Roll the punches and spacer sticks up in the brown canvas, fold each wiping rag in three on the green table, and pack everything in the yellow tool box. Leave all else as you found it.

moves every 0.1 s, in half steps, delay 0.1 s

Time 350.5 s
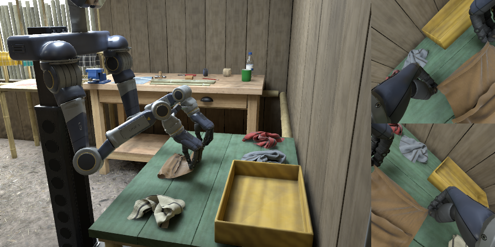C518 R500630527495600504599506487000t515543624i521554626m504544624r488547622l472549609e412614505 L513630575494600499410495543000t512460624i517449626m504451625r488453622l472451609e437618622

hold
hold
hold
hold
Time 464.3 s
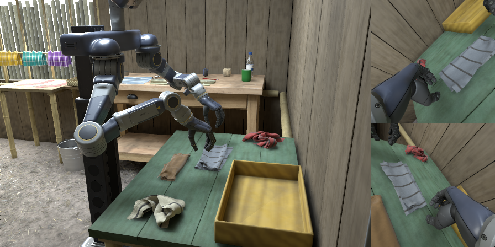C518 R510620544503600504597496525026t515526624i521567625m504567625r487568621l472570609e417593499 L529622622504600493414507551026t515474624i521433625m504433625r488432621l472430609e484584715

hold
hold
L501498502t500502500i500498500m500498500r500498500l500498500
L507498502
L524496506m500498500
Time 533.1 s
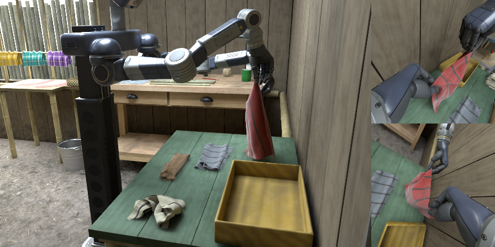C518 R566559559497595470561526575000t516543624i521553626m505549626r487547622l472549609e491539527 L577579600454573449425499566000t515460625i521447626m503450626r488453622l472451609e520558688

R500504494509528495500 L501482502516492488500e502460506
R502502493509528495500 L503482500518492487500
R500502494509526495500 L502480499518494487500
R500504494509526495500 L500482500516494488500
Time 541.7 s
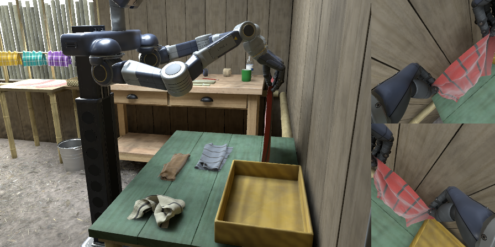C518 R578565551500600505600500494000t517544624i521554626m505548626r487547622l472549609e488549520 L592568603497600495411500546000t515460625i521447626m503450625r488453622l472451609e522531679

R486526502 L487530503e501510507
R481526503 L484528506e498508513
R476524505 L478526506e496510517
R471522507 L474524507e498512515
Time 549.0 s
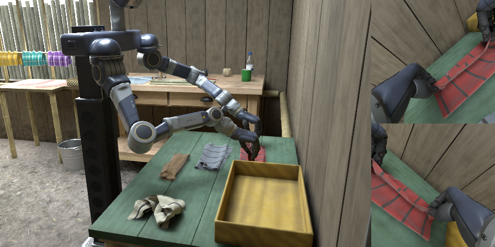C518 R562635556527596503596474493000t516543624i521553626m505548625r487547622l472549609e455599515 L576636608521596483414526543000t515460625i521447626m503451625r488453622l472451609e509576697

R480520504499502490500 L483514504495500491500
R483516504501500492500 L487510503498500494500
R489508502500500494500 L493506501
R493502501 L496502501499500498500
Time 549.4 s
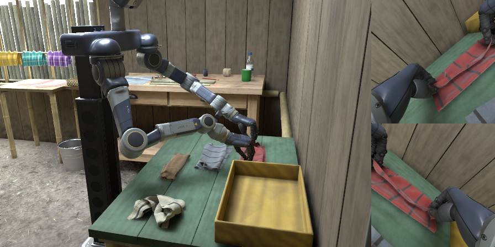C518 R558640557533594503594467492000t516543624i521553626m505548625r487547622l472549609e447605518 L573640608527594480416533542000t515460625i521447626m503451625r488453622l472451609e501585699

hold
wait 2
Lt503471487
Rt501516493i499489496m499499498r500505500l499505500 Lt502481492i499511495m501501498r499495500l499496501
Rt499498498i500503499m499511500r500510500l499512501 Lt500499497i500497499m501490500r499488500l499490501
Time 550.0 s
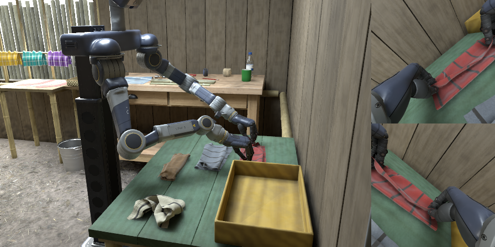C518 R557640557534594503594466492000t516543624i521553626m505548625r487547622l472549609e446606519 L573640608528594479416534542000t515460625i521447626m503451625r488453622l472451609e500586699

Rt499485500i500511500m499521502r499518500l499520501 Lt500512499i500487499m501487500r499480500l500484500
Rt499483500i499510498m500518501r500515501l500514500 Lt500516500m501487500r500485500
Rt500484501i500514499m500511500r500511500l501506499 Li500487500m500489501l501490499
Rt500493500i500507499m500503499l501503499 Lt500506500i500495500m500494500r501496500l501494500
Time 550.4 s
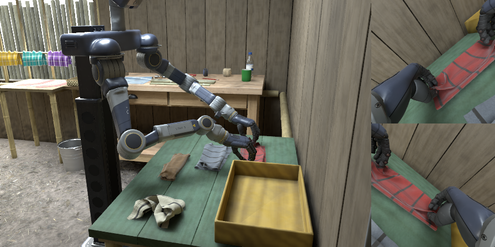C518 R557640557534594503594466492016t515532624i521561626m504565626r487563622l471566610e446606519 L573640608528594479416534542015t515468624i521438625m504438625r487436622l472436610e500586699

Rt500499500i500503500
Rm500499500 Ll500498500
R497500500
L497500500
R496500501 L494500500
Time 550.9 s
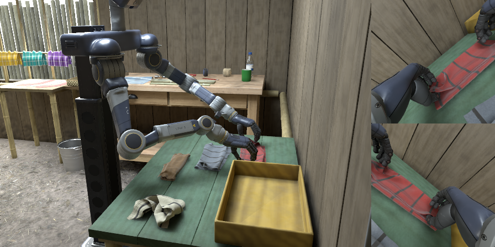C518 R557640557534594503594466492026t515526624i521567625m504567625r487568622l472569609e446606519 L573640608528594479416534542026t515474624i521432625m504433625r488432622l472430609e500586699

R496498501
R493498501 L493498501
R493498501 L491496502
R491496502 L490496504
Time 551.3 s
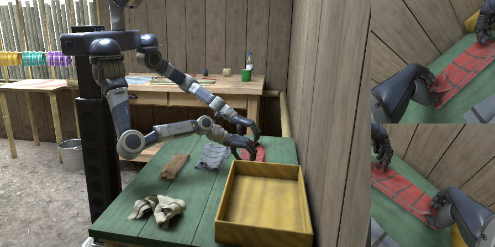C518 R557640557534594503594466492026t515526624i521567625m504567625r487568622l472569609e445606519 L572640608528594479416534542026t515474624i521432625m504432625r488432622l472430609e500587699

R490496504 L490496504
R489496502 L489496502
R489496502 L487496503
R489496502 L487496503
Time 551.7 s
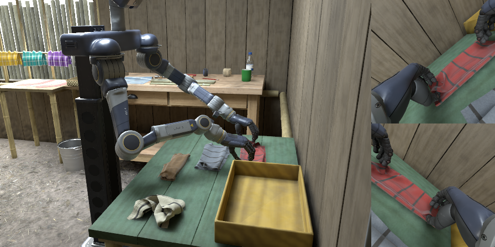C518 R555640558534594503594466492026t515526624i521567625m504567625r487568622l472569609e444607520 L570639609528594479416534542026t515474624i521432625m504432625r488432622l472430609e499587701

R487492503 L487494503501500502500
R487488503500500503500 L484488503503500503500
R486484502501500507500 L483484504502500506500
R484478503501498510500 L483480504504500507500e518466508
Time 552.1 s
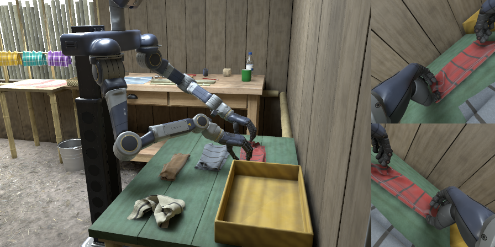C518 R553638558534594503594467492026t515526624i521567625m504567625r487568622l472569609e442608520 L567638610527594480416533542026t515474624i521432625m504432625r488432622l472430609e498586702

R481474503501500510500 L484476506505500509500
R481466503501500510500e520480480 L484466506505500509500
R482456500499500511500e524474476 L482456507506500510500
R482446500501500513500e531470478 L485444510505498512500
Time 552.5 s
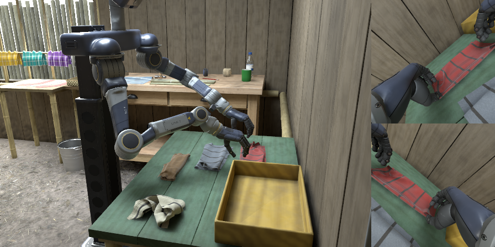C518 R549633559527596504596474492026t515526624i521567625m504567625r487568622l472569609e445605516 L564633611521596483414526543026t515474624i521432625m504432625r488432622l472430609e501579704

R482438497502502514500e535468480 L486438512506498513500
R482434497502502514500e538466480 L486434512506498513500
R482434497501502513500e538462483 L485432510506498513500
R483442499501502513500 L487440509506500510500
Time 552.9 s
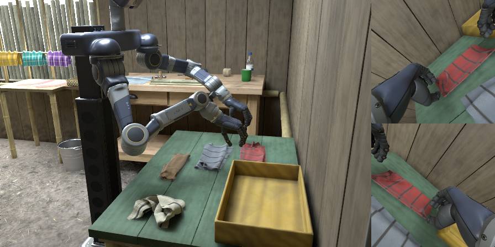C518 R545620558517598504598484491026t515526624i521567625m504567625r487568622l472569609e451598512 L561620614512598488411516543026t515474624i521432625m504432625r488432622l472430609e506565707

R486452499501502510500 L488452508505500509500
R492470499500500506500 L491470505
R496486498500500503500 L496486501
hold
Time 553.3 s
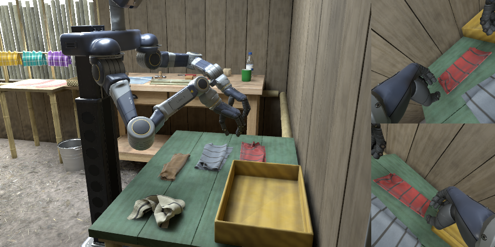C518 R542610558510599504599491490026t515526624i521567625m504567625r487568622l472569609e457592509 L558610616506599491410509543026t515474624i521432625m504432625r488432622l472430609e508555707

L498498501501500502500
hold
hold
hold
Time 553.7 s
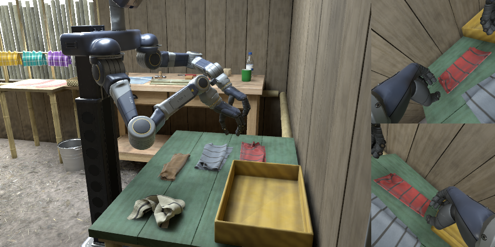C518 R542610558509599504599491490026t515526624i521567625m504567625r487568622l472569609e457592509 L558610616505600492410508543026t515474624i521432625m504432625r488432622l472430609e508555707

B498495500
B495487500
L496498495 B492477500
B489469500
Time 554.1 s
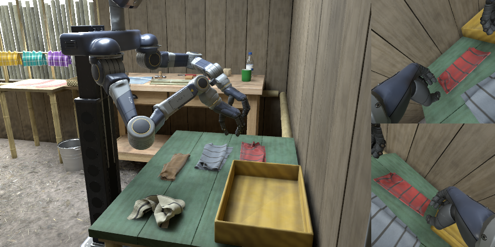C518 R541610557509600504599491490026t515526624i521567625m504567625r487568622l472569609e456592507 L557610615505600491410508543026t515474624i521432625m504432625r488432622l472430609e507555705

B486460500
B483453500
B481447501
B479443501
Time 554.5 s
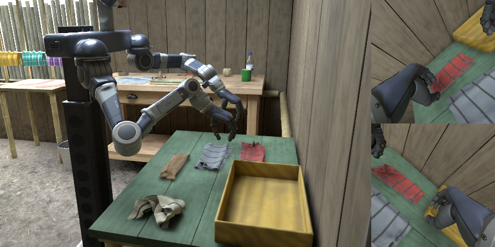C518 R531610542509599504599491490026t515526624i521567625m504567625r487568622l472569609e445592493 L547610600505600492410508543026t515474624i521432625m504432625r488432622l472430609e497555691

B478439501
B478437500
B477436500
B477436500
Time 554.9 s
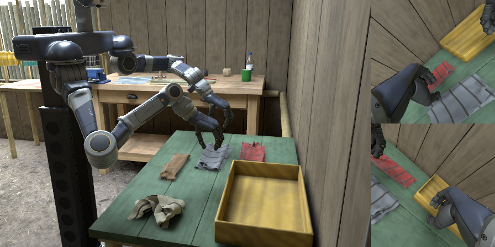C518 R514610520509599504599491490026t515526624i521567625m504567625r487568622l472569609e430592470 L530610577505600492410508543026t515474624i521432625m504432625r488432622l472430609e480555668

B478438500
B479442500
B481447501
B483452501
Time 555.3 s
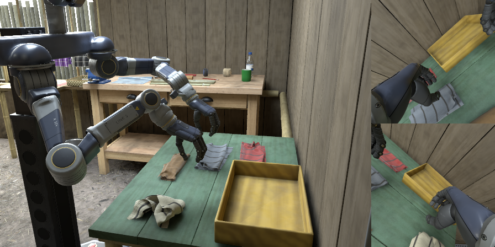C518 R498610496509599504599491490026t515526624i521567625m504567625r487568622l472569609e413592447 L514610553505600492410508543026t515474624i521432625m504432625r488432622l472430609e464555645

B485459500
B488466500
B491475500
B494484500
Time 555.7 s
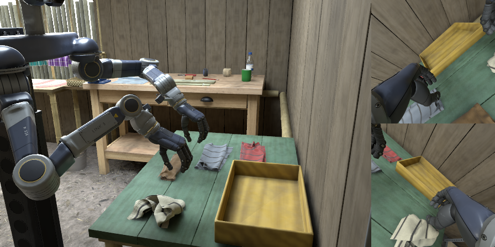C518 R486610478510599504599491490026t515526624i521567625m504567625r487568622l472569609e400592429 L501610536505600492410508543026t515474624i521432625m504432625r488432622l472430609e451555627

B497493500
hold
hold
hold
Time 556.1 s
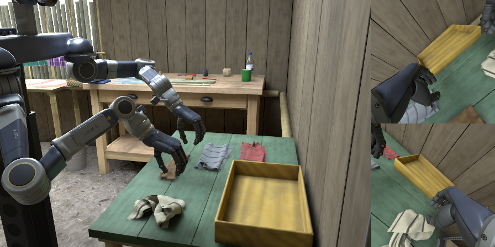C518 R484610476509599504599491490026t515526624i521567625m504567625r487568622l472569609e399592427 L500610534505600492410508543026t515474624i521432625m504432625r488432622l472430609e449555625

hold
hold
R497498497t500502500m500499500r500499500 L495498497t500503500i500497500m500497500r500497500l500496500
R498498494503500500500t500506499i500498500m500498500 L492502491500498500500
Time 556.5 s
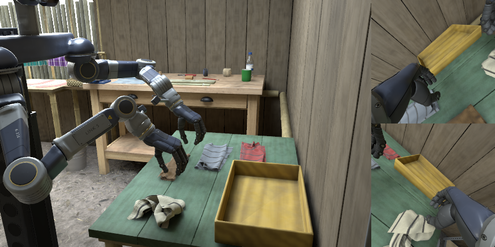C518 R484610477509599504599491490026t515526624i521567625m504567625r487568622l472569609e399592427 L500610534505600492410508543026t515474624i521432625m504432625r488432622l472430609e450555626

R497498484508502501500t500502500i500499500m500499500 L479508473503492500500l500497500
R495500473514502501500t500499500 L466512455506488500500
R491500460520502501500m500501500 L455514439507484502500e546512431
R489500448524502500500 L450516430508482503500e550512414
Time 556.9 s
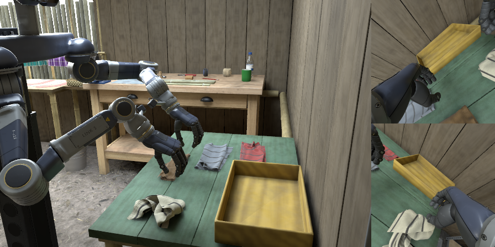C518 R484610474509599510599492489022t515529624i521566625m504566625r487567622l472569609e396593427 L496611529505600494408507538032t515477624i521430625m504430625r488429622l472427609e453557620

R490500443527504500500 L451522429505480503500e545518405
R491500444528504502500 L456530432504480502500e535526403
R490500445527504500500 L462538432504480502500e527532403
R490500445527504500500 L468542433501482502500e517532403
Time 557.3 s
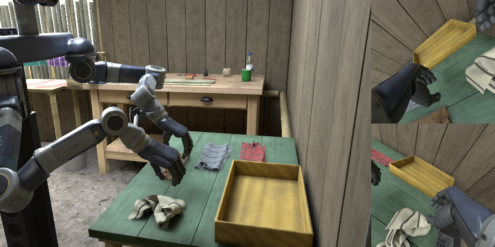C518 R482610463508595529599496485024t515527624i521566625m504566625r487567622l472569609e386597425 L486617514503600499403504525032t515477624i521430625m504430625r488429622l472427609e463561601

R491500447528504499500 L469546434498482501500e508532408
R491502450528506499500 L470546438500482500500
R490506455527506498500 L477544449501486502500
R490506458526506496500 L483542462500490500500
